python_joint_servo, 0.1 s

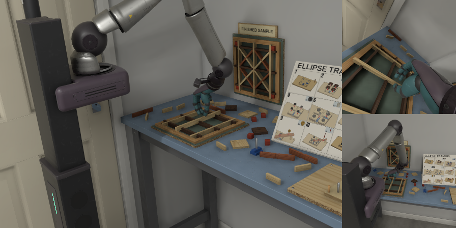R joints 23 63 3 92 -133 -50 29, 485 -41 938, 3 4 -100, 1 100 4, 14, tips 15 32 124, 24 62 125, 6 62 125, -10 40 66, -21 39 59. Torso joints 887. Base. Camera -475 -1225 1508, 53 78 -35, 81 -59 -8
arm.servo_j([0.406, 1.108, 0.058, 1.601, -2.320, -0.870, 0.514])
arm.gripper.move(0.014)
arm.move_thumb(0.015, 0.032, 0.124)
arm.move_index(0.024, 0.062, 0.125)
arm.move_middle(0.006, 0.062, 0.125)
arm.move_ring(-0.010, 0.040, 0.066)
arm.move_little(-0.021, 0.039, 0.059)
torso.move(0.887)
base.move(0.000, 0.000, 0.000)

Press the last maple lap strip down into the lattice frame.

arm.servo_j([0.334, 1.077, 0.003, 1.601, -2.355, -0.837, 0.585])
arm.gripper.move(0.015)
arm.move_index(0.024, 0.061, 0.125)
arm.move_middle(0.006, 0.061, 0.125)
arm.move_ring(-0.010, 0.040, 0.065)
arm.move_little(-0.021, 0.039, 0.060)
base.move(0.000, 0.000, -0.001)
